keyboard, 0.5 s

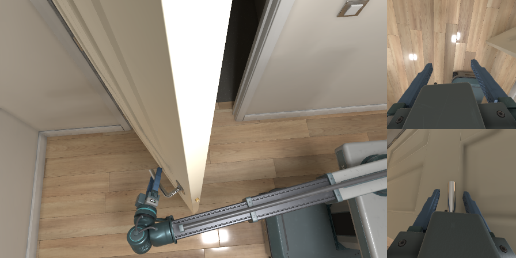R -141 1000 176, 10 46 88, 49 -79 36, 48. L -30 1128 -352, 0 100 0, -26 0 97, 80. Camera 2014, -1 94 33, 100 1 0

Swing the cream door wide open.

R> d12 r9 s46 i2 q5
